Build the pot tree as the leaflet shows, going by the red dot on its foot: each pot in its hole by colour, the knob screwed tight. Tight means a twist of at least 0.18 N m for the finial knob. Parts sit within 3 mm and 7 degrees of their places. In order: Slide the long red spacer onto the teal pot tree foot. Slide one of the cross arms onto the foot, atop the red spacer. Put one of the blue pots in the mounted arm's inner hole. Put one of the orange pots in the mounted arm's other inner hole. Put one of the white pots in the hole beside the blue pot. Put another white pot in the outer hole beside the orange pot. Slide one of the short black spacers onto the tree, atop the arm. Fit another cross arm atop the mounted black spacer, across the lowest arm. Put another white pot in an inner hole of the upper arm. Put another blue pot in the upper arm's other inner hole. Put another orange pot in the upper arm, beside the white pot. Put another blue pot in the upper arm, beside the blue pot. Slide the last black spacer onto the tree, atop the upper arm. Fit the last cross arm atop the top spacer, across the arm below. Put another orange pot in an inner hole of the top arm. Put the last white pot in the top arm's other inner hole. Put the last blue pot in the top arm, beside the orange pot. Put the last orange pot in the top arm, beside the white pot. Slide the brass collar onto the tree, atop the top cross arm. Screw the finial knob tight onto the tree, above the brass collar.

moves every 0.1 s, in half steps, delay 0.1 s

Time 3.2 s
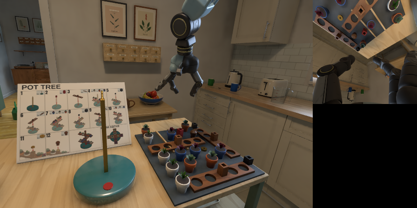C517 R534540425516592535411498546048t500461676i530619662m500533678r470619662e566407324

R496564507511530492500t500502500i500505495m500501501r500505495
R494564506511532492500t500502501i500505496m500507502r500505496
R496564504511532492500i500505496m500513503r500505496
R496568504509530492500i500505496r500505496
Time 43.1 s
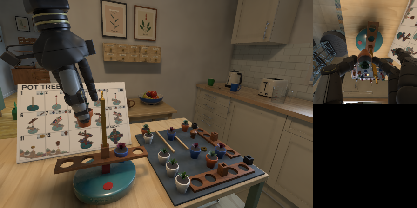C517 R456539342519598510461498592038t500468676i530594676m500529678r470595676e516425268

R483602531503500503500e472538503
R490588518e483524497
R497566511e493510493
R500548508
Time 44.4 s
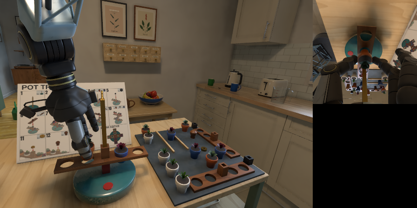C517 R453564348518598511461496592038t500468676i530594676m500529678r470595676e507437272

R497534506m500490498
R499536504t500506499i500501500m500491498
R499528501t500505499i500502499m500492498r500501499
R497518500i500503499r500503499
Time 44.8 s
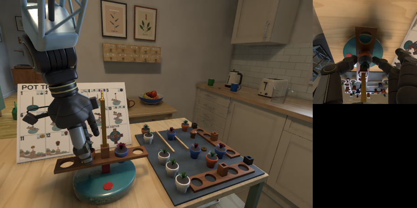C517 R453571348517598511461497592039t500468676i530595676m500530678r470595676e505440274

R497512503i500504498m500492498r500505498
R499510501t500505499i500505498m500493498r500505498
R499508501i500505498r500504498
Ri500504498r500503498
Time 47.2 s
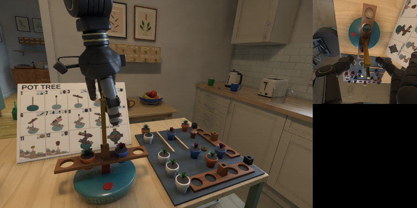C517 R478540356509599509448497585064t500455676i530625657m500542678r470624657e528413275

R603512533496470507500
R599526534494470506500
R592540539494470506500
R579556540494470506500
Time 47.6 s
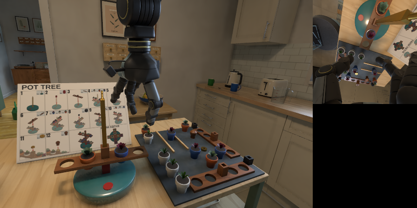C517 R496545362503600507432496573064t500455676i530625657m500542678r470624657e541404285

R569566541494472506500e532490547
R556578543494474506500e518504552
R545584543494474506500e514512562
R537582537496482504500
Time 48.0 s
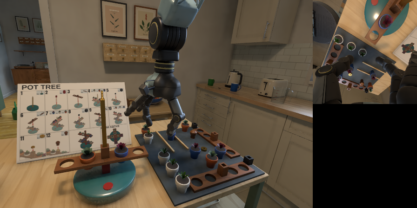C517 R508560370498600503419496558064t500455676i530625657m500542678r470624657e543408300

R525574528497490503500
R514562514
R506548509
R501530504
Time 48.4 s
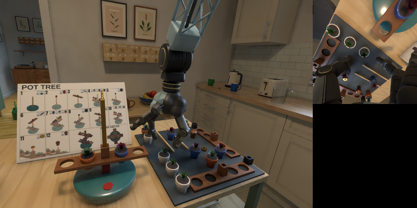C517 R512572374496600502416496554064t500455676i530625657m500542678r470624657e541414310

R500520503
hold
R497506503
hold
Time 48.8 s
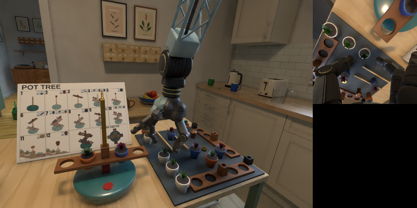C517 R513575374496600502416496555064t500455676i530625657m500542678r470624657e540415311

R499504501
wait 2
R497526503t500501500m500499500
R497548503501500499500t500505500m500495500
R499556504
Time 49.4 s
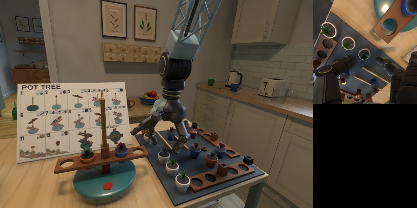C517 R513579374497600502416496555062t500456676i530625657m500541678r470624657e539418313

R497546503t500505500m500495500
R499532501t500505500m500494500
R499522501t500505500m500494500
Rt500505500m500494500
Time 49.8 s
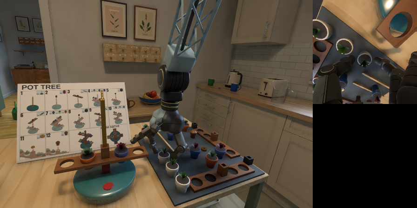C517 R512586374497600502416496554049t500462676i530625657m500534678r470624657e536422317

Rt500505500m500494500
Rt500505500m500494500
Rt500505500m500494500
R500502503t500502500m500497499
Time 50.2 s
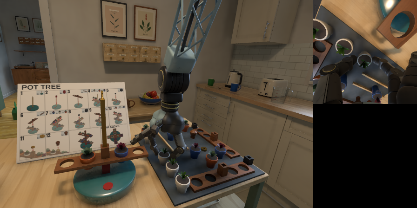C517 R512586374497600502416496554040t500466676i530625657m500530679r470624657e537422317

R500498503t500505498i500498501m500492497r500497502
R497488503t500508498i500494505m500487496r500493506
R496476501500502500500t500509497i500493506m500486495r500492506
R490456499500508500500t500510498i500492506m500486496r500492506
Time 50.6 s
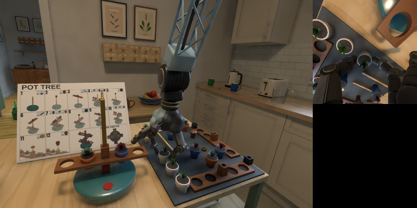C517 R512583374497600503417496555039t500467676i530620661m500528678r470619662e538420315

R483440494500514500500i500492506m500486496r500492506
R472424489499522499500i500492506r500492505e513448422
R466418486499530499500i500492505r500492505e510450414
R456418481499532499500i500492505r500492505e512454412
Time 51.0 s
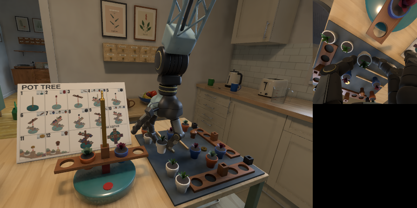C517 R508568372497600503426496567038t500467676i530610668m500528678r470609668e538413303

R448428476499532499500i500492505r500493504e510462417
R435444471500532500500i500492505r500493504e500474421
R427466466500530500500i500492504r500493504
R438504471499520499500
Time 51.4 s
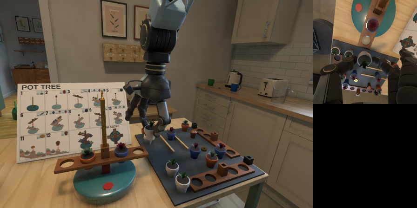C517 R493555364498600503445496583038t500467676i530599675m500528678r470600674e535410290

R456536481499510499500r500494503
R477548494i500496501
R489538500
R497526500
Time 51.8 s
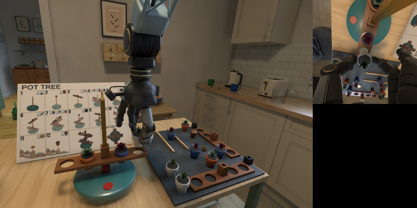C517 R489563363499600503447497585038t500467676i530594676m500528678r470595676e529415290

R499518501
hold
hold
hold
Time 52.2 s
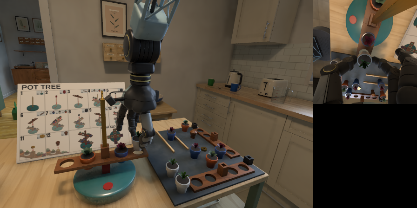C517 R489564362498600503447497585038t500467676i530594676m500528678r470595676e529416291

R499518501t500508498m500488497
R497534500499500499500t500507498m500490497
R499542501t500506498m500491498
R496538504i500502500
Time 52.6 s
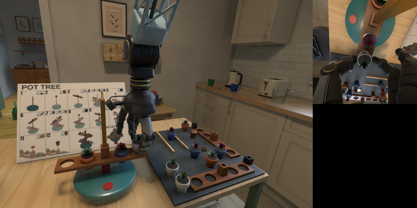C517 R489570362499600502447497585039t500467676i530594676m500529678r470595676e527419293

R497528506t500505498i500503499m500492498r500502499
R497518506t500505499i500504498r500503499
Ri500504498m500492498r500505498
R500506503t500504499i500505498m500493498r500505498
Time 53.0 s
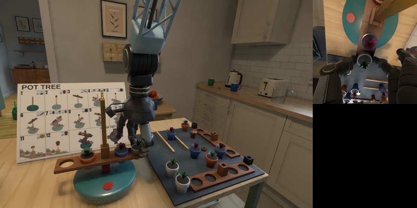C517 R489573363499600502447497585039t500467676i530599674m500529678r470599674e525421294

R499510501i500505498r500505498
R499510501i500504498r500504498
Ri500503498r500503498
R499510501
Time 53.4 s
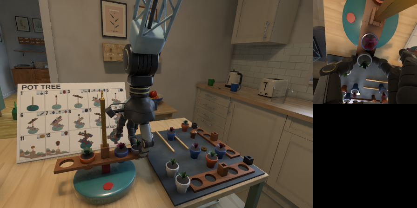C517 R489573363499600502447497585039t500467675i530604671m500529678r470604672e525421294

hold
hold
R497504503
hold
hold
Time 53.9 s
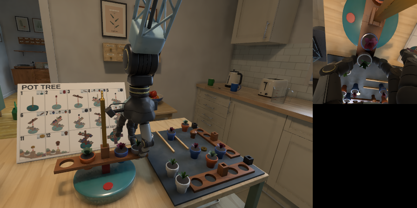C517 R489573363499600502447497585039t500466675i530605671m500529678r470604671e525421294

hold
hold
R499504501
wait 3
R500508503499500501500m500495499r500501500
R500510503t500501500m500498500
R500510503497500503500t500499500m500501500r500499500
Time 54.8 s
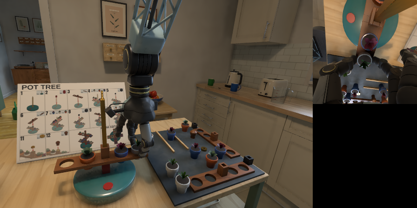C517 R489573363498600502447497585039t500467675i530605671m500529678r470605671e526421295

Rr500499500
R500504503499500501500t500499500m500501500
R499496501t500498500m500501500
R501478501500504500500t500496500m500503500
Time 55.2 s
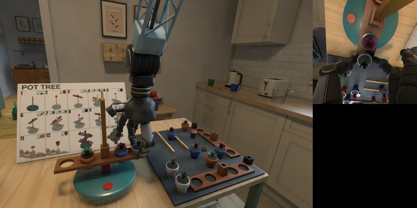C517 R489573363497600501447498585042t500466675i530605671m500531678r470604671e527420296

R507456501500510500500t500492500i500506497m500508500r500506497
R518446499500522500500t500490500i500512492m500510500r500512492
R530450499500532500500i500514490m500509500r500514490
R540460497501536499500t500496501i500513490r500513490
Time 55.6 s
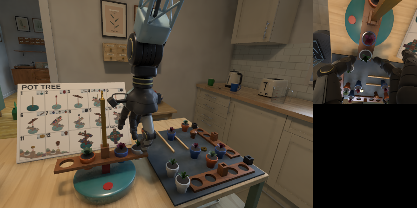C517 R493562362497600502460497592060t500457675i530615665m500540678r470614665e532414291

R548470497501538499500i500509493r500509493
R555482496500538497500r500506496
R558494496500536497500i500503498r500503497
R557508495500536497500r500502499e520476466
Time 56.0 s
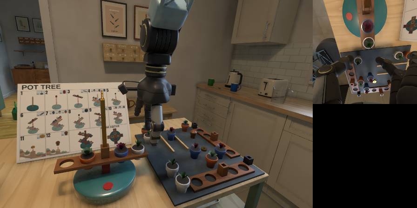C517 R503557361498600503483497599064t500455676i530623658m500542678r470624658e536408286

R557520495500538497500i500501499e511484472
R551534497500538497500e506492480
R544542499500534497500
R534552497500528497500
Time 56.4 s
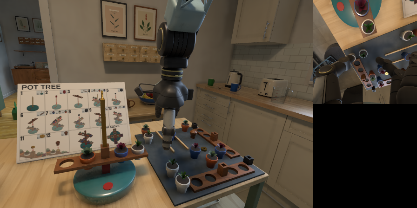C517 R514561360500600504511496599064t500455676i530624657m500542678r470625657e534410285

R525558497501520499500
R514556500
R506544503500502500500
R500528503
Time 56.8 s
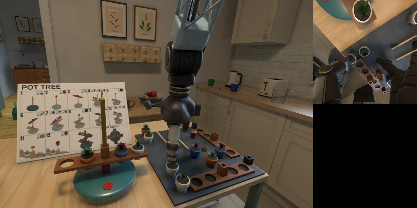C517 R519572359501600504523496597064t500455676i530625657m500542678r470625657e530414289

R499516501
R499508501
R499506501
hold
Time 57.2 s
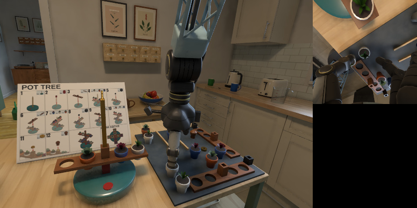C517 R519575359501600504522496597064t500455676i530625657m500542678r470625657e530415290

hold
hold
R497526503t500504500m500497500
R497550503t500505500m500495500
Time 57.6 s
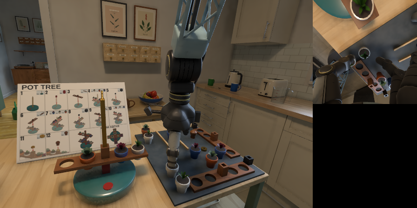C517 R519576359501600504522496597063t500456676i530625657m500542678r470625657e529416291

R497556503t500505500
R497546503t500505500m500495500
R499532501t500506500m500495500
R499520501t500506500m500495500e504494493
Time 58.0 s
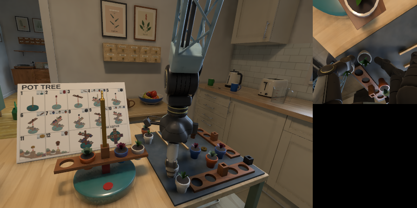C517 R519586359501600504522496597049t500463676i530625657m500535678r470625657e526421296

Rt500506500m500495500e507488487
R499506501t500506500m500495500
Rt500506500m500495500
R500504503t500501500m500499500
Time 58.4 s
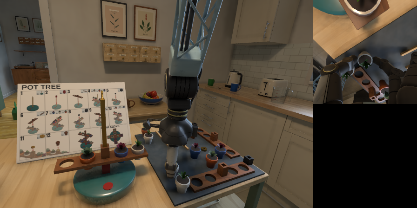C517 R519587359501600504522496597041t500467676i530625657m500531678r470625657e525422296

R500500503t500504499i500499501m500495499r500499501
R500496503t500507498i500493506m500490497r500495504
R497486503t500509497m500486496r500493506
R497472503t500509497i500492506r500493506
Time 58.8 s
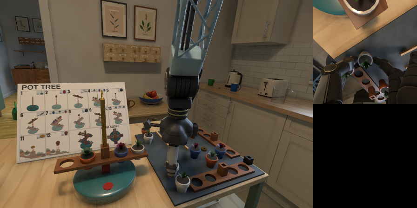C517 R519585359501600504522496597039t500468676i530620661m500531678r470621660e525421295

R491452506t500510497i500492506m500486496r500492506
R483434511i500492506r500492506
R465426521t500509498i500492505r500492506
R445424532i500492505r500492505
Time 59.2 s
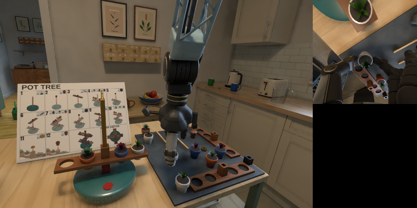C517 R515572361501600504522496597038t500469676i530611668m500531678r470612667e529415289

R431430541i500492505r500492505
R422438543i500492505
R418446545i500492505r500494503e492502472
R415450545e487506479
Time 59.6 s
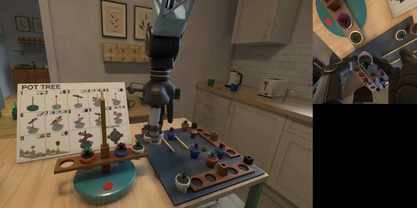C517 R500558369501600504522496597038t500469676i530601674m500531678r470604672e526417285

R412454545501498499500i500496502r500495502
R409458545500494500500r500495502
R406462542500486500500r500495502
R405464538500480500500
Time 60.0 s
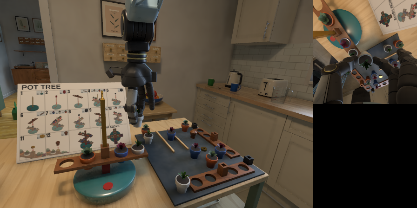C517 R482548378502600504518496598038t500469676i530597676m500531678r470597675e521423287

R401464528501476501500i500499500r500497501
R401466516500476503500
R402468495500476503500
R407474471501478501500i500498500e494496469
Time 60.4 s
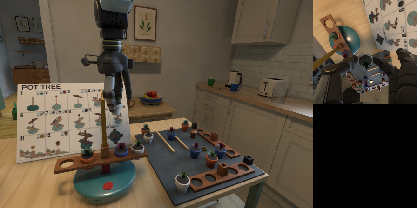C517 R461540381501600504501496600038t500469676i530596676m500531678r470594676e517429291

R420478442501478501500e499484448
R434486419500476500500e507470436
R451496408499476501500e516460431
R461504404499476501500
